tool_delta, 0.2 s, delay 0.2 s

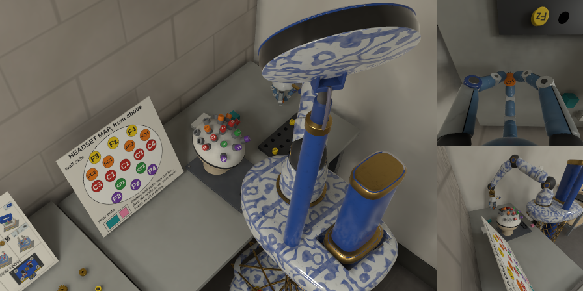R 247 1533 1434, 1 100 1, -96 1 -27, 15, tips 0 -16 146, 13 8 146, -13 8 146. Base. Camera 2331, -1 79 61, 100 1 0

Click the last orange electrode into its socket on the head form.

R522554424512496500485t500511494i485491492m515491491 B500500500
